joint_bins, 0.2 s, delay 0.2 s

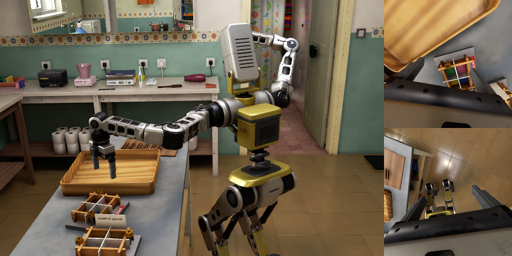R joints 156 38 -121 95 -41 101 -131, 356 -190 364, 0 0 -100, 0 -100 0, 110. L joints 84 130 -77 87 -87 99 -119, 75 669 141, 0 0 -100, -97 -23 0, 110. Torso joints 307. Base. Camera -1295 1078 831, 80 -48 -35, -52 -85 -3

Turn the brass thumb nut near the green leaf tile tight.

128 128 128 128 128 128 128 255 128 129 129 132 129 129 131 254 128 128 128 128
